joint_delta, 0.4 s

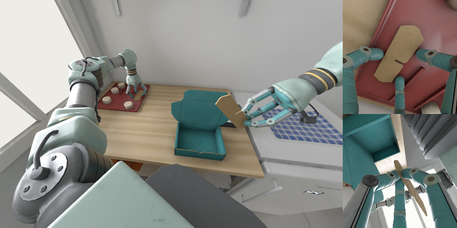R joints 87 21 -59 87 -94 120 54, 418 8 1078, -49 52 -70, -78 11 62, 1, tips 0 -6 146, 10 6 146, -6 4 146. L joints 102 63 -115 50 134 -99 15, 490 637 873, 0 0 -100, -100 -1 0, 62, tips 0 39 141, 34 -19 141, -34 -20 141. Torso joints 292. Base. Head 36 44. Camera 92 51 1331, 58 42 -70, 59 -81 0

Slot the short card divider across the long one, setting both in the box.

R501498498496499501498499t500507497i491495495m509495495 L480496504488500517484489t500495494i495503493m505503493 B500500500 E500500
